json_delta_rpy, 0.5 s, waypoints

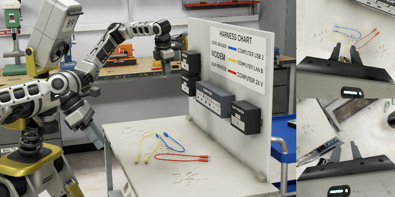R 458 -287 1073, 49 20 -85, 37 -93 0, 31. L 374 401 1133, -1 22 -98, 70 -69 -16, 31. Base. Camera 1121 -1314 1514, -43 87 -25, 90 43 -4

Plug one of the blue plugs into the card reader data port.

{"right": {"position": {"x": 0.0, "y": -0.2, "z": -0.1}}, "left": {"position": {"x": -29.9, "y": 50.1, "z": -87.4}, "rotation": {"roll": 7.6, "pitch": -5.6, "yaw": 33.1}}}
